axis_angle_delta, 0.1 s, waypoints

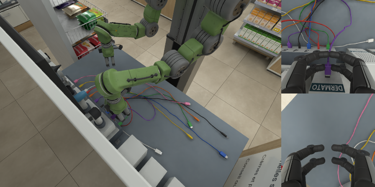R 350 -242 72, 0 0 -100, 50 86 0, 15, tips 19 -16 130, 18 16 130, -18 16 131, -18 -16 131. L 551 121 166, 0 -1 -100, -10 99 -1, 0, tips 19 8 130, 18 -4 130, -18 -14 129, -18 14 129. Base. Camera 667 404 821, -35 -38 -85, -75 67 1

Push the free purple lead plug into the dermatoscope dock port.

right position: 0.0 0.0 0.0; rotation: 0.02 0.40 0.91 0.3; gripper: 1.5; thumb: 0.0 0.0 0.0; index: 0.0 0.0 0.0; middle: 0.0 0.0 0.0; ring: 0.0 -0.1 0.0
left position: 0.6 0.0 0.0; rotation: 0.20 0.92 -0.32 0.1; thumb: 0.0 -1.8 -1.4; index: 0.0 2.7 -2.5; middle: 0.0 2.7 -2.0; ring: 0.0 -2.7 -2.0
base: 0.0 0.0 0.0
